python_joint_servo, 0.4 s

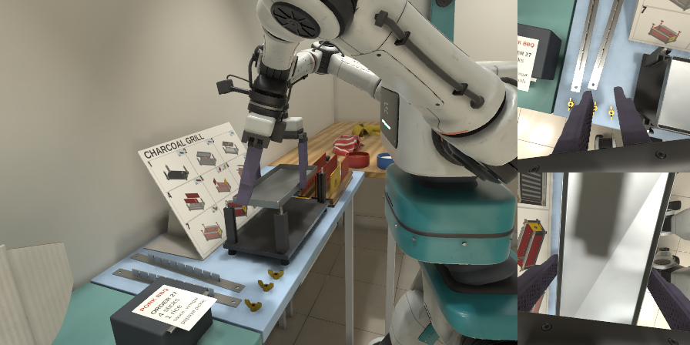R joints 121 38 -111 115 -68 80 -4, 391 -143 991, 0 0 -100, -96 27 0, 120. L joints 131 28 -111 117 105 -74 87, 427 95 1043, 31 2 -95, 8 -100 0, 30. Torso joints 347. Base. Camera 260 720 1279, 20 -94 -29, -98 -19 -8
right.servo_j([2.109, 0.661, -1.934, 2.003, -1.195, 1.389, -0.063])
right.gripper.move(0.120)
left.servo_j([2.293, 0.492, -1.943, 2.037, 1.825, -1.291, 1.511])
left.gripper.move(0.030)
torso.move(0.347)
base.move(0.000, 0.000, 0.000)

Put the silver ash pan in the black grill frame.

right.servo_j([2.043, 0.658, -1.971, 2.029, -1.277, 1.326, -0.034])
right.gripper.move(0.110)
